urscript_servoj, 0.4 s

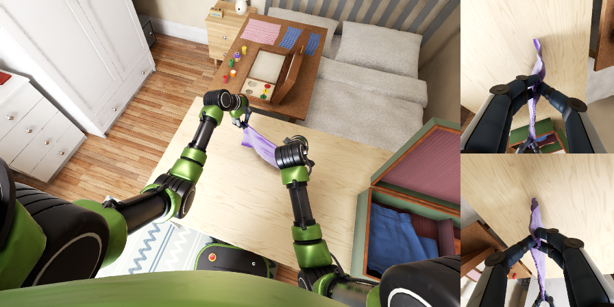R joints -16 -5 110 -35 -66 -123, 526 -156 253, 25 4 -97, -80 56 -19, 0, tips 0 -9 146, 12 5 148, -12 5 146. L joints -11 21 77 32 -56 151, 657 27 254, 5 -25 -97, 80 -57 19, 0, tips 0 6 146, 12 -4 146, -12 -4 147. Torso joints 842. Base. Head 8 62. Camera 98 9 1029, 46 7 -88, 14 -99 0
servoj([-0.2855, -0.0910, 1.9161, -0.6098, -1.1450, -2.1393]) # right
rq_move(255) # right
set_thumb([0.000, -0.009, 0.146]) # right
set_index([0.012, 0.005, 0.148]) # right
set_middle([-0.012, 0.005, 0.146]) # right
servoj([-0.1930, 0.3712, 1.3362, 0.5549, -0.9744, 2.6310]) # left
rq_move(255) # left
set_thumb([0.000, 0.006, 0.146]) # left
set_index([0.012, -0.004, 0.146]) # left
set_middle([-0.012, -0.004, 0.147]) # left
set_torso([0.842])
set_base([0.000, 0.000, 0.0000])
set_head([0.1413, 1.0829])

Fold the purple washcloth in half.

servoj([-0.4155, -0.1744, 1.9318, -0.7183, -1.1606, -1.9791]) # right
set_thumb([0.000, 0.022, 0.126]) # right
set_index([0.012, -0.021, 0.133]) # right
set_middle([-0.012, -0.019, 0.133]) # right
servoj([-0.1472, 0.2359, 1.4630, 0.6032, -0.9766, 2.5707]) # left
set_thumb([0.000, -0.024, 0.126]) # left
set_index([0.012, 0.018, 0.134]) # left
set_middle([-0.012, 0.020, 0.133]) # left
set_base([0.000, 0.000, 0.0001])
